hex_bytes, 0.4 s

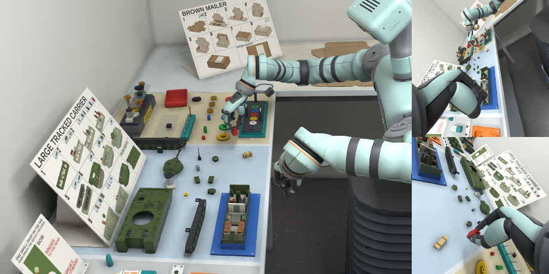R 19 817 1395, 0 100 0, -91 0 -41, 3, tips 13 27 104, 14 49 106, 5 37 54. L 120 716 912, -1 100 0, 39 0 -92, 0, tips 18 -37 67, 15 -41 104, 5 -37 62. Base. Camera 919, -4 52 85, 100 9 0

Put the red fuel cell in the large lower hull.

C719B87C87DF7FDAA5FFF800800800800800800800800800800803807800800800FFF800800800800800800800800800800800800
